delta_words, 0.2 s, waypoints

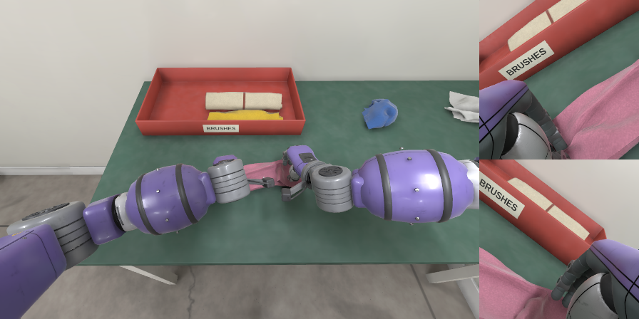R 143 511 334, -3 97 25, -10 -25 96, 30, tips 15 25 125, 21 69 125, 4 69 126, -13 70 122. L -23 534 304, 0 100 0, 17 0 -99, 0, tips 14 -40 123, 17 -54 123, 2 -49 124, -13 -49 122. Base. Head 0 54. Camera 549, 0 81 59, 100 0 0

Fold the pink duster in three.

R right 0 open 1t500500500m500500500r500500500 L left 1 down 3 tipaway 0t506468482i503518492m503511495r500501500 B500500500 E499500
